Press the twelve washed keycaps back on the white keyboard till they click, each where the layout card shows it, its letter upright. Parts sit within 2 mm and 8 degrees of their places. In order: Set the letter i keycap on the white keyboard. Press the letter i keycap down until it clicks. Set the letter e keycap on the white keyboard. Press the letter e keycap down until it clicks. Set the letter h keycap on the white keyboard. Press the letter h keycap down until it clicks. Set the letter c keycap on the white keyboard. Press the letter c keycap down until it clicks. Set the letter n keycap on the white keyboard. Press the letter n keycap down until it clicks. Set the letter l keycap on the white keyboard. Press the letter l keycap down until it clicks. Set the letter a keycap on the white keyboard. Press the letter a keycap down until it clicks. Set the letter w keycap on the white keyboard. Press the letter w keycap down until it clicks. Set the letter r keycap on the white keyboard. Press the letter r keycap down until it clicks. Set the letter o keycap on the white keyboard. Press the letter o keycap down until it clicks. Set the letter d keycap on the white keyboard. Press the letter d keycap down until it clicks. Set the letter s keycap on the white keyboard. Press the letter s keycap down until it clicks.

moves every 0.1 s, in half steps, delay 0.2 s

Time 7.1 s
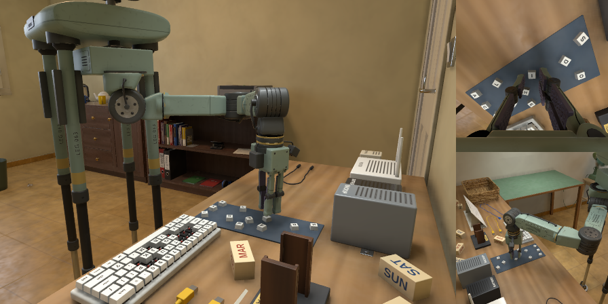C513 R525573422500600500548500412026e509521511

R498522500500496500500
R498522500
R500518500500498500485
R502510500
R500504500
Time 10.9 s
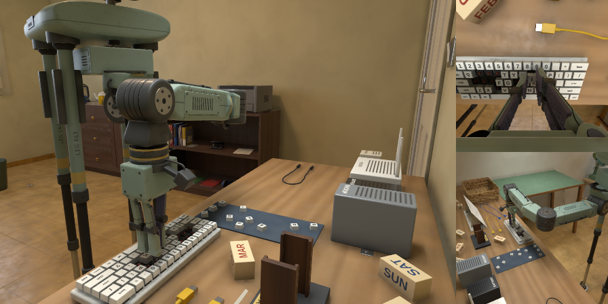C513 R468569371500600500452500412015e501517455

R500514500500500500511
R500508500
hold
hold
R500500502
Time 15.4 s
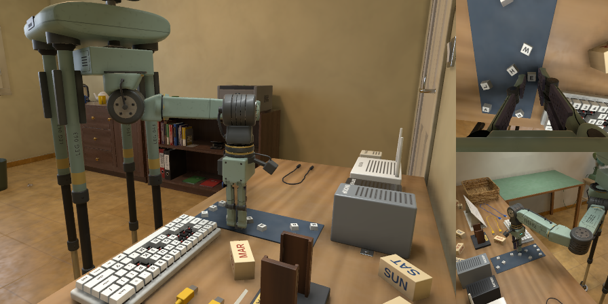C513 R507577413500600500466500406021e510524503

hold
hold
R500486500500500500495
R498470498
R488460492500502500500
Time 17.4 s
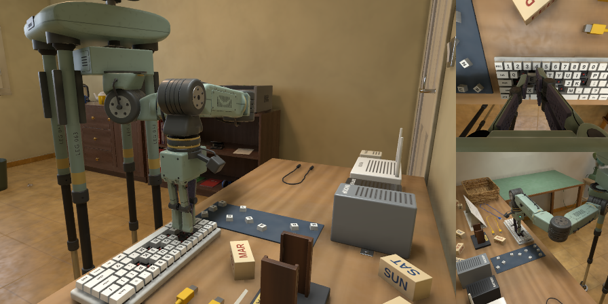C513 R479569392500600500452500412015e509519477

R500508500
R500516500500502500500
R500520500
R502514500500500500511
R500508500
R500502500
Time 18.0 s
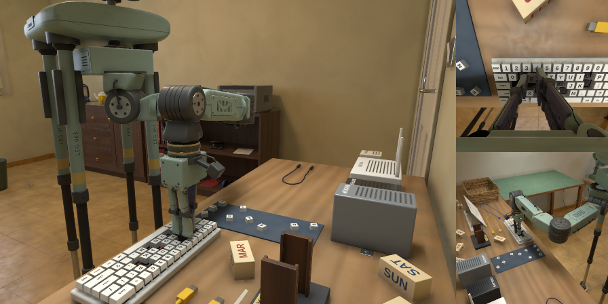C513 R479572392500600500452500412016e509521477

hold
hold
R500494500
R498488498
R491490484494500504500e498492492
R485496471490500506500e498500492
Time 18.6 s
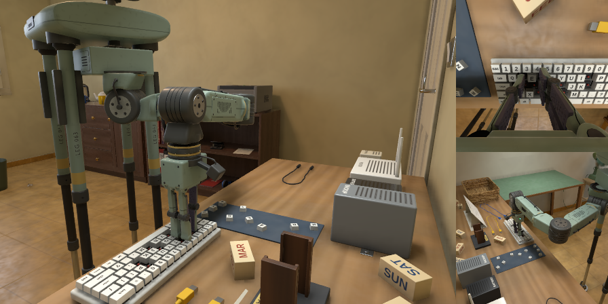C513 R479571392500600500452500412026e509520477

R489502478492500504500e498508494
R496508492
R500518500
R500526502
R500520500
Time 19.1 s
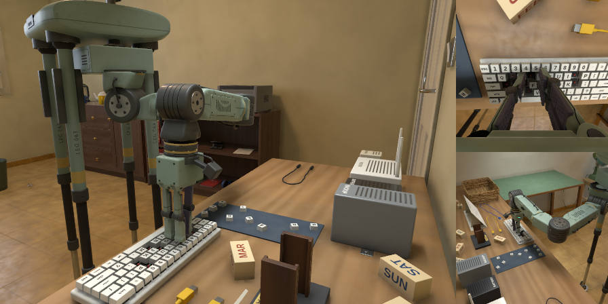C513 R477572388497600495452494413026e508522476

hold
hold
R498496498
R502476500
R515466513500490502500
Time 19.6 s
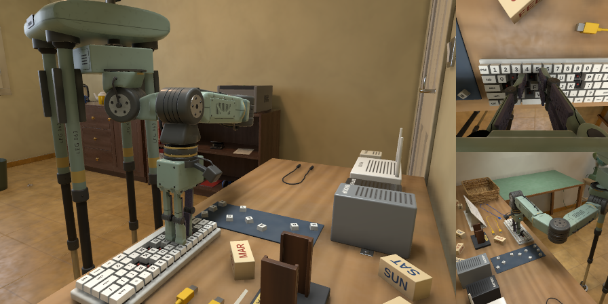C513 R477572388498600495452495412026e508522476

R531466529500480500500
R550472544502472500500
R566478557502464498500
R577484567504458498500
R583492573504456500500
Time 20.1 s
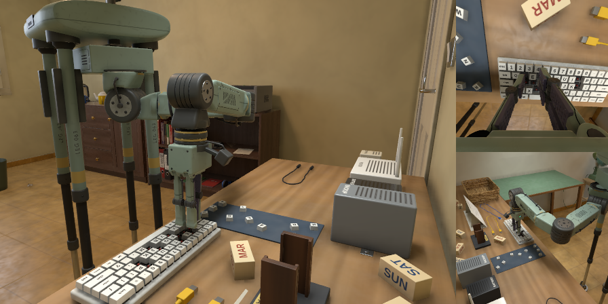C513 R485565395498600496467495406026e510519486

R583504571504456500500
R581516569504456500500
R570526561504460500500e496488560
R554532548504468500500e496484548
R533532531504476498500
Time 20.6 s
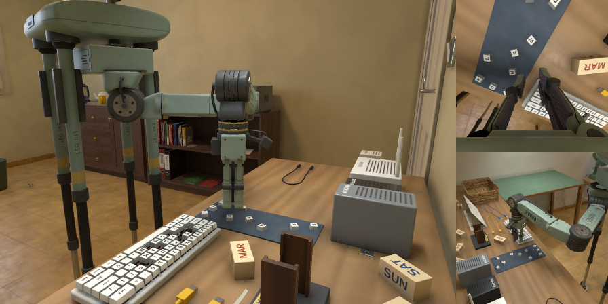C513 R509566416499600498511498401026e510520506

R517530517502484498500
R506520504
R500512500500498500500
R498506500
hold
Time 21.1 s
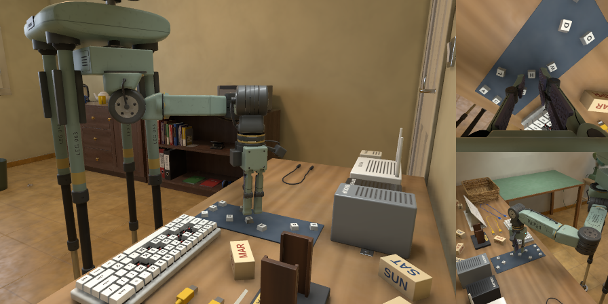C513 R514573420500600500524500403026e509521510

hold
hold
R500512500
R498522500
R498522500
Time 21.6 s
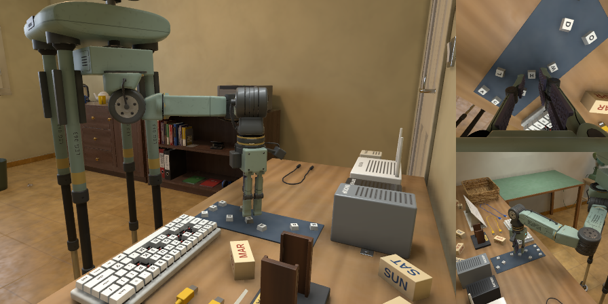C513 R513574420500600500524500403026e509522510

R500516500500500500485
R500512500
hold
R500502500
hold
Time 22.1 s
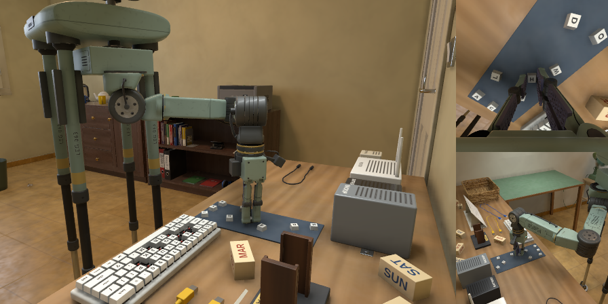C513 R513578420500600500524500403015e509524510

hold
R500484500500500500495
R498468500
R486462489500508500500
R471464475500516500500e505474474
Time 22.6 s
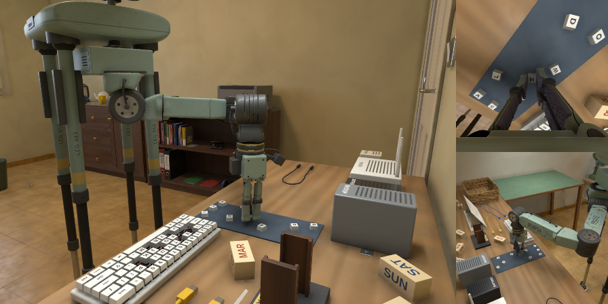C513 R513575420500600500524500403015e509523510

R454466460502522500500
R438466447500530500500
R431470437500534500500
R425478433500534502500e501480424
R421484431500536502500
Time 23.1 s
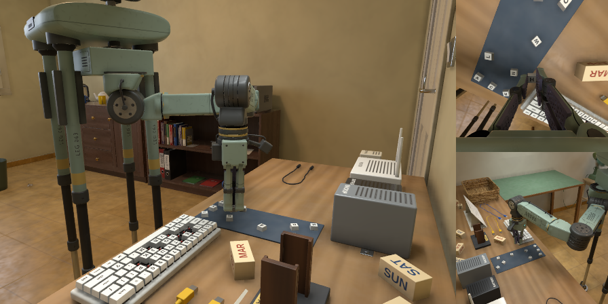C513 R499565408500600500500500400015e510518497

R417490429500536500500
R419498431500536500500
R423504433498534500500e483496417
R430510439498530500500
R440516449498526500500
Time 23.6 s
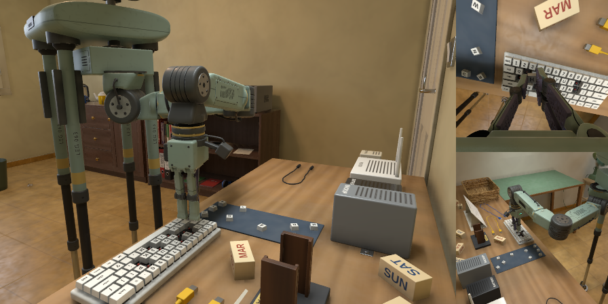C513 R478563389500600501467501406015e508515473

R461520466498520502500
R477520479498514502500
R490514492
R496510498
R500506500500500500500
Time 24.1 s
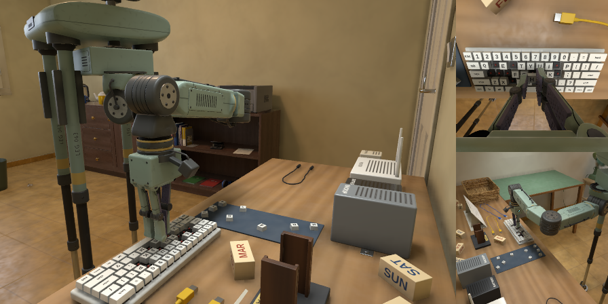C513 R468568381500600500452500412015e504518463

hold
hold
R500508500
R500516502
R500518502
